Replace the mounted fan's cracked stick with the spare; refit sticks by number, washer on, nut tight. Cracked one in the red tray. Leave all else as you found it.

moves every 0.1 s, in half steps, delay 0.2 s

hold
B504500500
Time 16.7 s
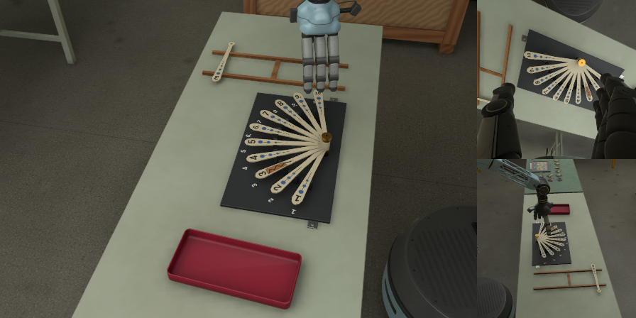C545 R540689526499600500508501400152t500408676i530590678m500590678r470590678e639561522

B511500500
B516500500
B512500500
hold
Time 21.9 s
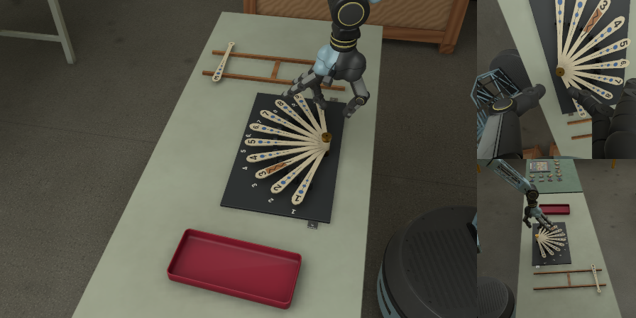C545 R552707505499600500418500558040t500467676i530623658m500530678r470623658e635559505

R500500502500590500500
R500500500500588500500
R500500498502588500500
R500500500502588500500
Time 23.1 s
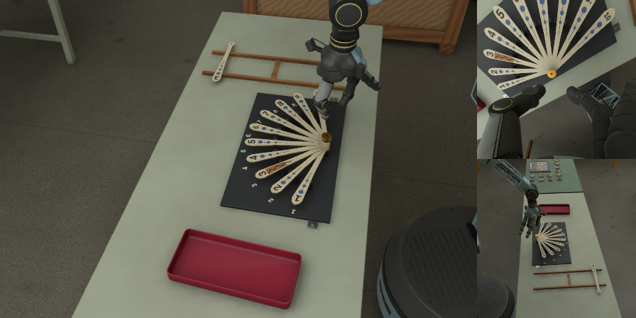C545 R552707505500600500576500564040t500467676i530623658m500530678r470623659e635559496

R494514498500532500500
R492516498500534500500
R492520498500534500500
R492524498500534500500e478510495
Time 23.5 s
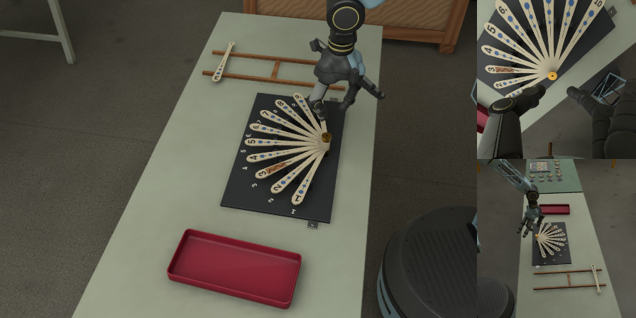C545 R551709505500600500589500546040t500467676i530623658m500530678r470623659e633560495

R492530498500534500500e474512495
R492532500500534500500
R496536500500532500500
R496538500502530500500
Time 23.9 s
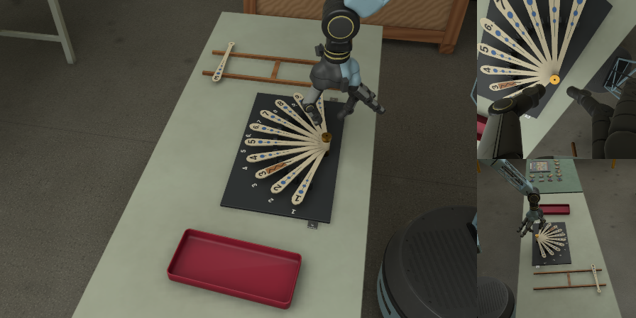C545 R549715504500600500598500522040t500467676i530623658m500530678r470623659e628562493

R498538500502520500500e471518471
R500536498e474518467
R502530498500502500500e477514475
R500522500e483510483
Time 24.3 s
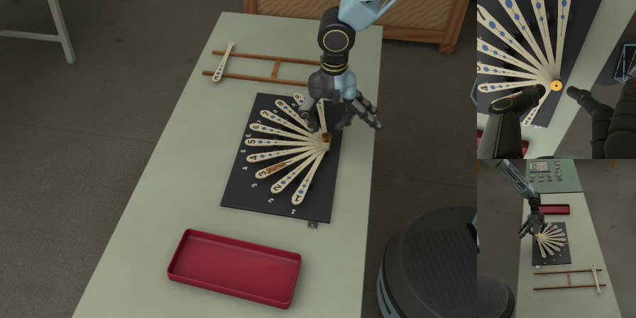C545 R548723504501600500600499504040t500467676i530623658m500530678r470623659e621566489

R500514502e488506489
R500508500
R502504500
hold
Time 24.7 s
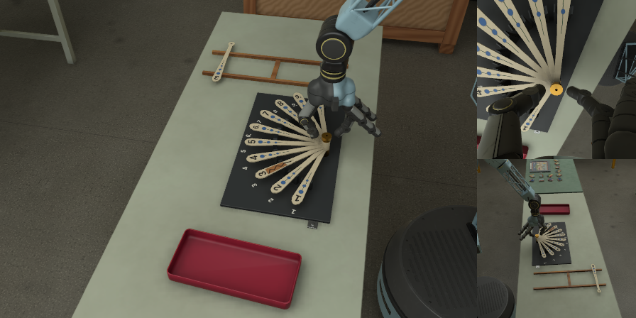C545 R548727504501600500600499503040t500467676i530623658m500530678r470623659e617568485

R500500500
hold
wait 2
R500504500t500503500m500497500r500502498
R500510498t500505500m500495500
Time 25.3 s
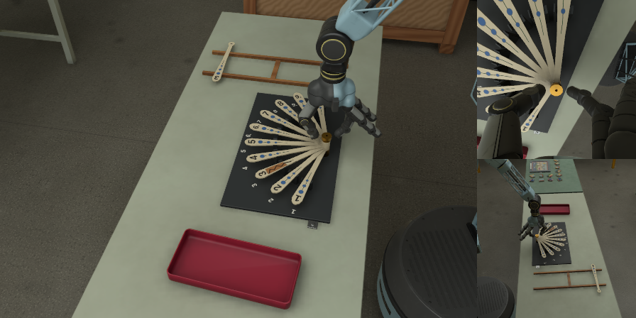C545 R548728504501600500600499503040t500467676i530623658m500530678r470623659e617568485

Rt500505500m500495500
Rt500505500m500495500
Rt500505500m500495500
Rt500505500m500495500
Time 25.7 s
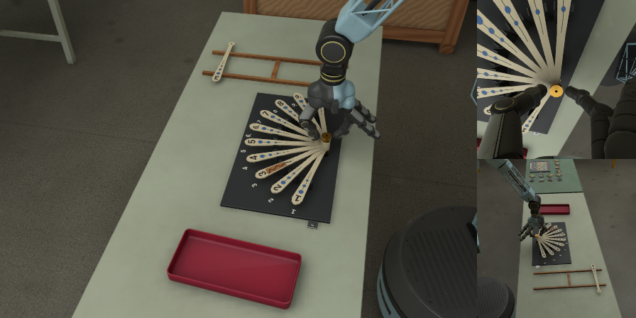C545 R548729504501600500600499503032t500471676i530623658m500526678r470622659e616569484

Rt500505500m500495500
Rt500505500m500499500
Rt500507497i500501499m500488495r500502498
Rt500522490i500498502m500465482r500499501
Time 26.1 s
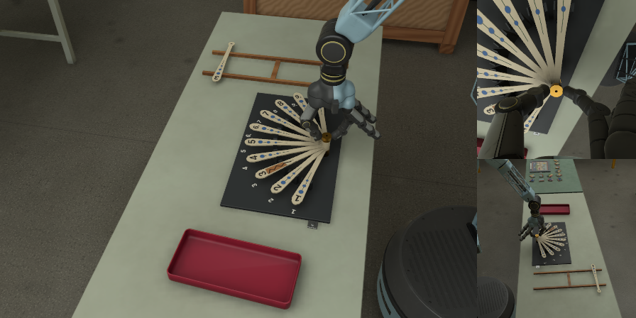C545 R548729504501600500600499503022t500476676i530623658m500522679r470622660e616569484

Rt500535481i500494505m500448466r500495504
R500500500500496500500t500538478i500491507m500445461r500493506
R500498500500478500500i500491507m500445461r500492506
R502498500500454500500i500494504r500492506
R502498500498428500500i500498502r500493505
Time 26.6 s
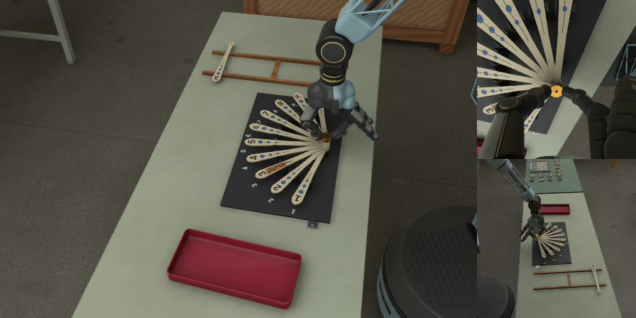C545 R548729504501600500600499506017t500479675i530613667m500519677r470616665e616569485

R502500502498408500500t500535481m500444461r500494504
R496510502498400500500t500528485i500501499m500452466r500497502
R496512500500398500500t500529484i500499501m500451465r500498501
R498512500500396500500i500496502r500498501
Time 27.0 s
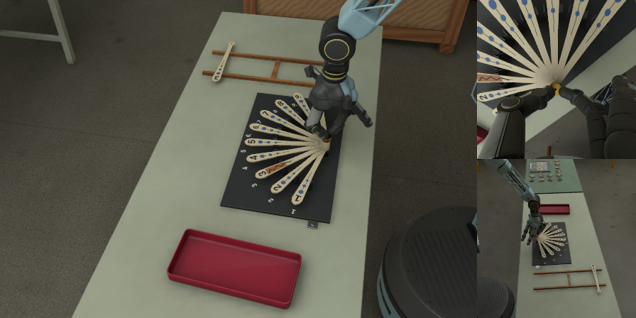C545 R549728504500600500582500557005t500486671i530608670m500514675r470608670e617568490

R498512498498396500500
R498512498498398500500i500498501r500497502
R498512498498398500500i500496502r500497502
R498512498500398500500e492506544
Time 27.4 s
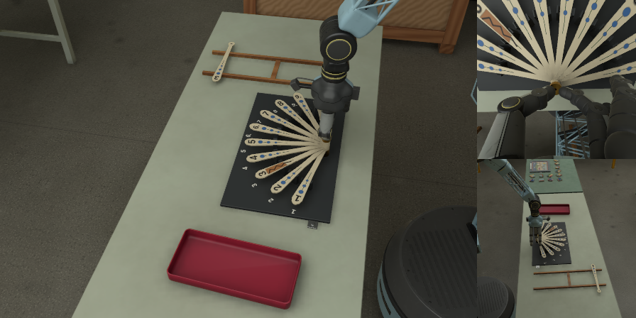C545 R549727504500600500521500598005t500486672i530604672m500514675r470605672e617567497

R500512496500398500500i500496502r500499500
R500512496498398500500i500496502
R500512496498398498500
R502512496498398498500i500497501r500497501
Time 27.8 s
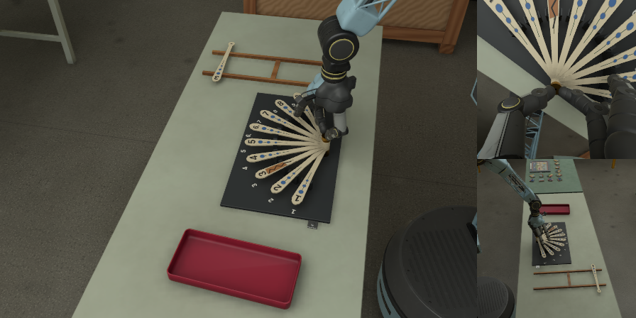C545 R548727504499600501449499586005t500486672i530601674m500514675r470602673e618567506

R502512496498398500500
R502512496498398500500i500498501r500495502
R504512498498398500500i500498501r500495502
R504512498498398498500
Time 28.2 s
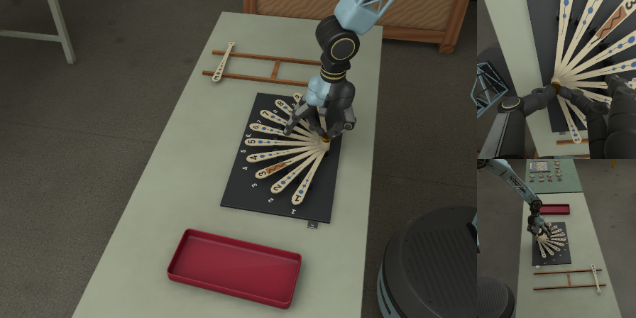C545 R548727504499600500404499529005t500486672i530597675m500514675r470599674e618567513

R504512498498398498500
R504512498498398500500e493514552
R504512498498398500500e493516554
R504512500498398500500e492518552
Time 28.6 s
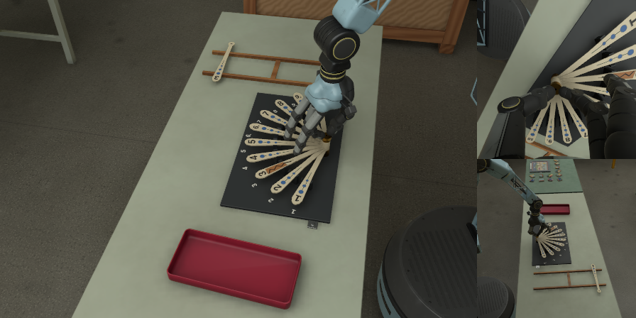C545 R548727504500600500410500457005t500486672i530595676m500514675r470595676e617569521

R504512500500398500500e491518552
R504512500500398500500e491520554
R504512502498398498500e491524556
R502510502498398498500e493526558
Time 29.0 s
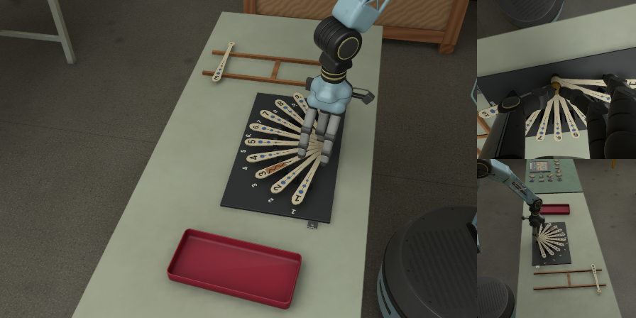C545 R548727503499600501463500407005t500486672i530595676m500514675r470595676e617571531

R502510502498398500500
R502510502498398500500
R500510502498398500500
R500510502498398500500
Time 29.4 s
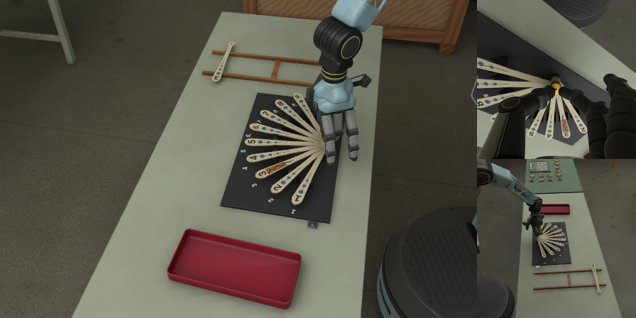C545 R548727503500600500536500407005t500486672i530595676m500514675r470595676e617575542

R500510502500398500500
R498510502500398500500e487544565
R498510502498400500500
R496510502498404500500
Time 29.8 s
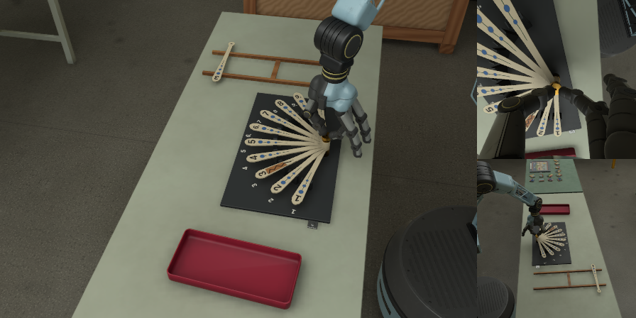C545 R549727503500600501590500456005t500486672i530595676m500514675r470595676e617581554

R496510500500418500500
R496510500500436500500
R496510500498462500500
hold
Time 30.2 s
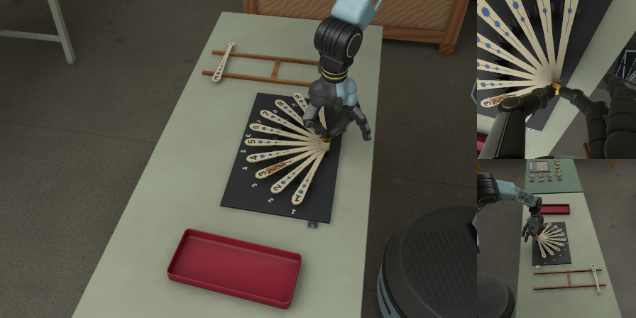C545 R549727504500600501598500518005t500486672i530595676m500514676r470595676e616589565

hold
R496508500
Rt500521489i500506497m500461476r500506497
R496508502t500503499i500517491m500486494r500517491
R496508502500504500500t500488504i500522486m500509502r500522487
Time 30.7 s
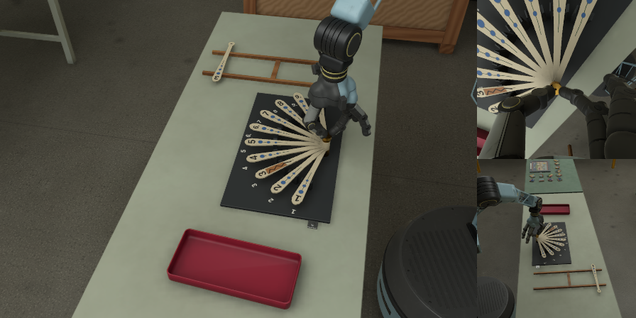C545 R549727504500600500596500529005t500486672i530595676m500514676r470595676e615591568

R496508502500524500500t500485504i500520486m500513503r500521485
R498508500500546500500t500482505m500515503r500514489
R500508500500572500500t500483504i500508493m500512502e500476464
R500500498500590500500t500493501m500503500e504466454
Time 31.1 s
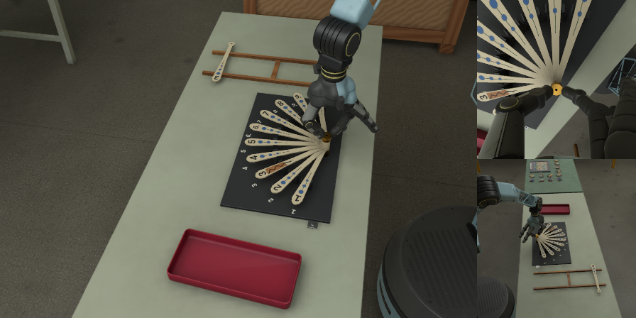C545 R548728504500600500598500519021t500478674i530619662m500523678r470619661e616590567

R500498500502598498500t500500499m500499500
R500500500502600498500t500503500
R500500500500600500500t500503500m500498500
R502498500500602500500t500502500
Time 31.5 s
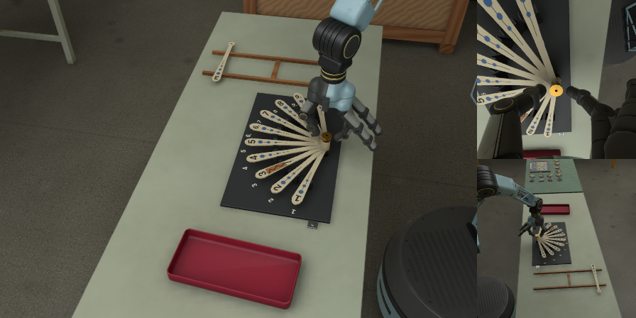C545 R548728504500600500590500455036t500469676i530624657m500528678r470624657e616584558

R500498500500602498500e502474448
R498500498502602498500
R500500500502604500500
R502500500502604500500
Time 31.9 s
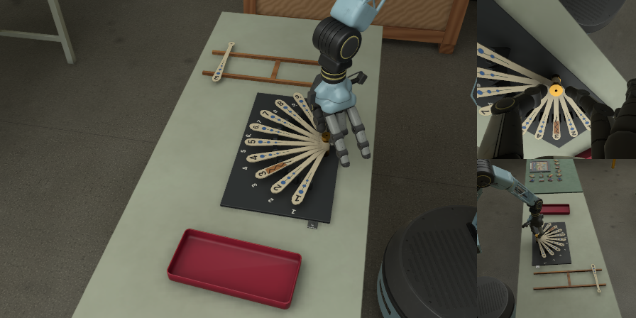C545 R548728504500600500535499406033t500471676i530625657m500527678r470624657e617577546

R500500500500602500500e502484456
R498500500500602500500
R500500500500604498500
R502498498500604498500
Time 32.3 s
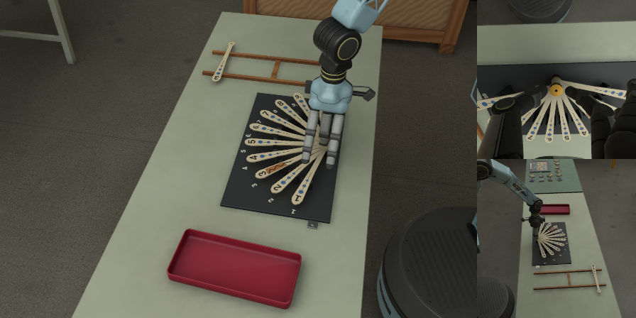C545 R548728504500600500461500408033t500471676i530625657m500527678r470624657e617572534

R500500500502602500500
R500500502502602500500
R502500500502602500500
R500500500500602500500e500494466
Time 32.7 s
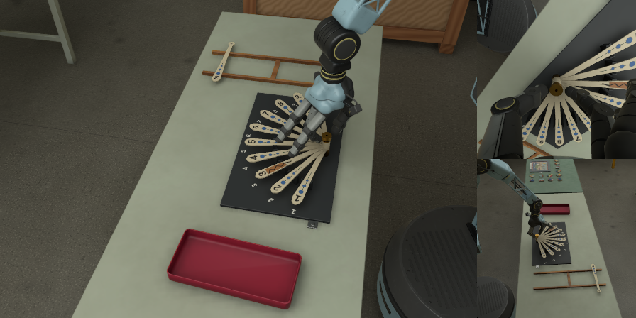C545 R548728504500600500408500461033t500471676i530625657m500527678r470624657e617570524

R500500500500600500500
R500500500502598500500
R502500500502598500500
R500500500502598500500
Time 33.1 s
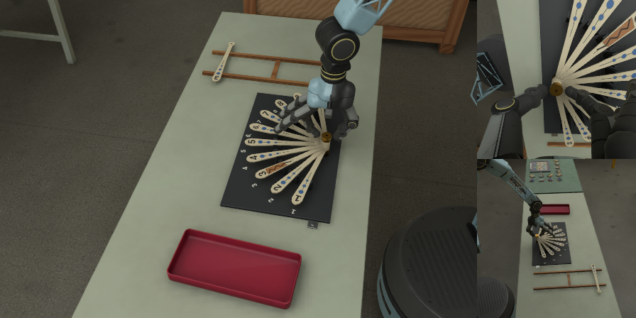C545 R548728504500600499406500534033t500471676i530625657m500527678r470624657e617568516

R500500502500598500500
R500500500500598500500e499500470
R500500498502598500500
R500500500502598500500
